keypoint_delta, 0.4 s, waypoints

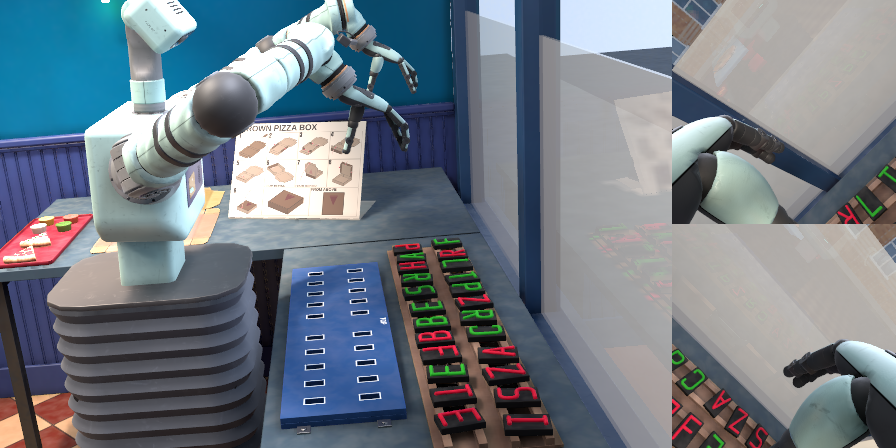R 43 314 1431, 0 100 0, 100 0 1, 81, tips 13 -10 103, 18 89 104, 3 90 105. L 99 284 1847, 0 100 0, -100 0 -1, 81, tips 13 10 103, 18 -89 104, 3 -90 105. Base. Camera 743, -2 30 95, 100 8 0

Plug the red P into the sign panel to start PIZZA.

R502500498499501501499501501 L502500498499500501499500501 B512493508
